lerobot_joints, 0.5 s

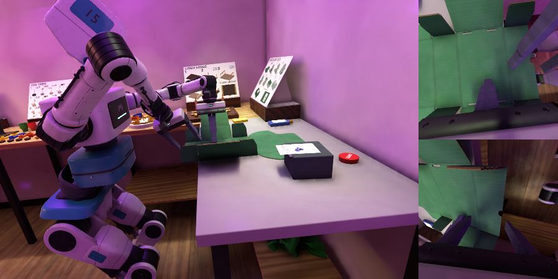R joints 129 23 -118 130 -105 41 34, 392 32 856, 39 43 -81, -92 20 -34, 96. L joints 92 29 -81 85 100 -87 -33, 507 65 844, 0 -27 -96, -100 1 0, 0. Torso joints 202. Base. Camera 466 -877 1170, 2 95 -32, 99 -5 -10
{"right_j1.pos": 129.1, "right_j2.pos": 23.0, "right_j3.pos": -117.7, "right_j4.pos": 130.0, "right_j5.pos": -104.5, "right_j6.pos": 40.6, "right_j7.pos": 33.6, "right_grip.pos": 75, "left_j1.pos": 92.2, "left_j2.pos": 28.8, "left_j3.pos": -81.3, "left_j4.pos": 85.4, "left_j5.pos": 100.1, "left_j6.pos": -86.6, "left_j7.pos": -33.1, "left_grip.pos": 0, "t1.pos": 202.5, "forward.pos": 0.0, "left.pos": 0.0, "turn_left.pos": 0.0}

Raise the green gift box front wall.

{"right_j1.pos": 127.8, "right_j2.pos": 21.1, "right_j3.pos": -120.2, "right_j4.pos": 126.2, "right_j5.pos": -105.9, "right_j6.pos": 39.1, "right_j7.pos": 33.2, "right_grip.pos": 62, "left_j1.pos": 91.3, "left_j2.pos": 28.7, "left_j3.pos": -81.6, "left_j4.pos": 85.1, "left_j5.pos": 99.4, "left_j6.pos": -86.0, "left_j7.pos": -33.6, "left_grip.pos": 0, "t1.pos": 202.1, "forward.pos": 0.0, "left.pos": 0.0, "turn_left.pos": 0.0}
